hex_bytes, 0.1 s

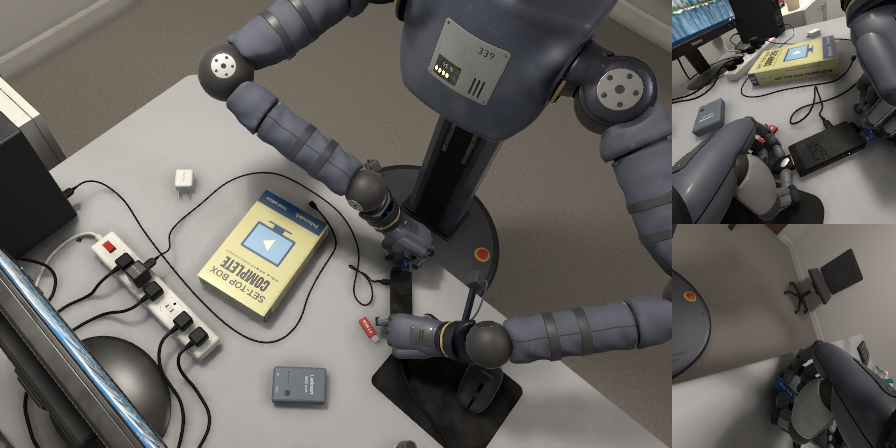R 212 1027 475, -2 96 -29, 100 0 -5, 5, tips 17 32 107, 18 60 108, 6 45 63, -10 43 56, -22 41 51. L 194 1030 345, -3 94 35, 100 5 -6, 7, tips 18 -30 106, 18 -61 108, 7 -45 63, -10 -42 56, -22 -42 51. Base. Camera 1028, 6 88 48, 100 -7 0

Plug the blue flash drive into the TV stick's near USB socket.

7F47FA80581C7F67DAFFF8028247F580D7E97FD800800800800800800800800800800800800800800800FFF7FA7DF7FF8028147F78008008007FD7F07FC800800800800800800
